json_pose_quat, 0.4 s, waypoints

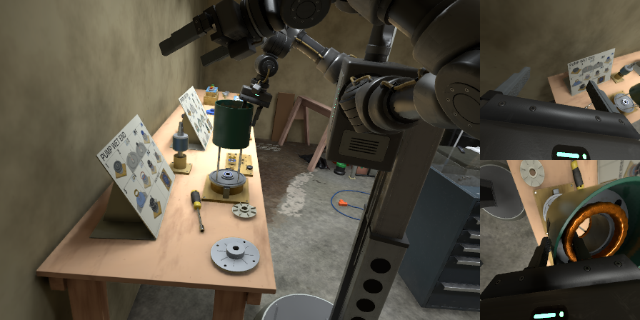R 429 -53 285, 20 8 -98, 92 33 21, 42. L 417 482 537, 86 -6 -50, -17 -97 -17, 110. Base. Camera 179 981 575, 23 -89 -39, -95 -29 10
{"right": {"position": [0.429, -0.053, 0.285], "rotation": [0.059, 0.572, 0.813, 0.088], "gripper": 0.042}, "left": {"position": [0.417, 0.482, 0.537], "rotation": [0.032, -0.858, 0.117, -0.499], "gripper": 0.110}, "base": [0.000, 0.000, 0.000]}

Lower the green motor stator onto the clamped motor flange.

{"right": {"position": [0.427, -0.054, 0.228], "rotation": [0.077, 0.573, 0.808, 0.113], "gripper": 0.031}, "left": {"position": [0.413, 0.482, 0.537], "rotation": [0.032, -0.857, 0.117, -0.500]}}
